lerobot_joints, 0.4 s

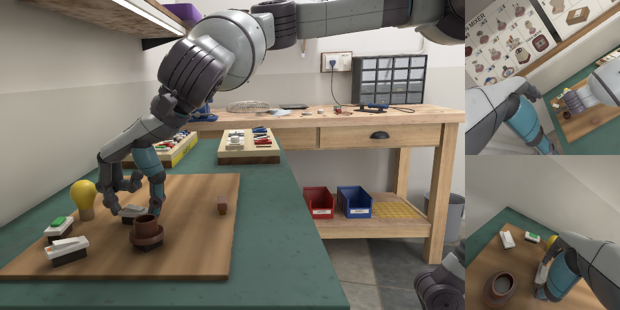R joints 108 -1 -105 73 51 -75 95, 803 229 41, 1 0 -100, 98 -18 1, 33, tips 21 21 153, 22 94 154, 9 55 93. L joints 87 62 -28 123 70 -105 44, 610 330 412, 0 0 -100, -100 0 0, 119, tips 22 14 152, 30 -130 154, 6 -130 154. Torso joints 480. Base. Camera 586 748 261, 8 -97 -24, -100 -7 -4
{"right_j1.pos": 108.2, "right_j2.pos": -0.6, "right_j3.pos": -104.5, "right_j4.pos": 73.2, "right_j5.pos": 50.9, "right_j6.pos": -74.8, "right_j7.pos": 95.5, "right_grip.pos": 27, "right_thumb_x.pos": 21.5, "right_thumb_y.pos": 21.4, "right_thumb_z.pos": 153.3, "right_index_x.pos": 21.6, "right_index_y.pos": 94.2, "right_index_z.pos": 154.3, "right_middle_x.pos": 8.7, "right_middle_y.pos": 54.5, "right_middle_z.pos": 92.9, "left_j1.pos": 87.1, "left_j2.pos": 61.6, "left_j3.pos": -27.7, "left_j4.pos": 123.2, "left_j5.pos": 70.0, "left_j6.pos": -105.3, "left_j7.pos": 43.9, "left_grip.pos": 100, "left_thumb_x.pos": 21.5, "left_thumb_y.pos": 13.7, "left_thumb_z.pos": 151.9, "left_index_x.pos": 29.9, "left_index_y.pos": -129.6, "left_index_z.pos": 153.6, "left_middle_x.pos": 5.8, "left_middle_y.pos": -130.1, "left_middle_z.pos": 154.5, "t1.pos": 480.5, "forward.pos": 0.0, "left.pos": 0.0, "turn_left.pos": 0.0}

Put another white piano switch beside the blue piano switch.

{"right_j1.pos": 108.2, "right_j2.pos": -0.6, "right_j3.pos": -104.5, "right_j4.pos": 73.3, "right_j5.pos": 50.9, "right_j6.pos": -74.8, "right_j7.pos": 95.5, "right_grip.pos": 12, "right_thumb_x.pos": 22.9, "right_thumb_y.pos": 47.1, "right_thumb_z.pos": 147.8, "right_index_x.pos": 25.1, "right_index_y.pos": 68.3, "right_index_z.pos": 148.7, "right_middle_x.pos": 8.7, "right_middle_y.pos": 53.5, "right_middle_z.pos": 88.9, "left_j1.pos": 87.1, "left_j2.pos": 61.6, "left_j3.pos": -27.7, "left_j4.pos": 123.2, "left_j5.pos": 70.0, "left_j6.pos": -105.3, "left_j7.pos": 43.9, "left_grip.pos": 100, "left_thumb_x.pos": 21.5, "left_thumb_y.pos": 13.7, "left_thumb_z.pos": 151.9, "left_index_x.pos": 29.9, "left_index_y.pos": -129.6, "left_index_z.pos": 153.6, "left_middle_x.pos": 5.8, "left_middle_y.pos": -130.1, "left_middle_z.pos": 154.5, "t1.pos": 480.5, "forward.pos": 0.0, "left.pos": 0.0, "turn_left.pos": 0.0}
